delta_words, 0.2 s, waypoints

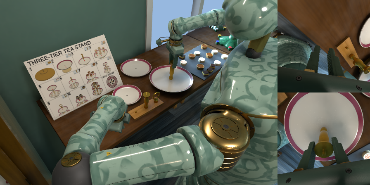R 182 607 902, 0 100 0, -30 0 96, 35. L -72 666 540, 10 91 40, 20 -42 89, 18. Base. Camera 752, 0 67 74, 100 0 0

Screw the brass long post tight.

R right 1 cw 30 tipright 1 close 10 L right 0 B500500500
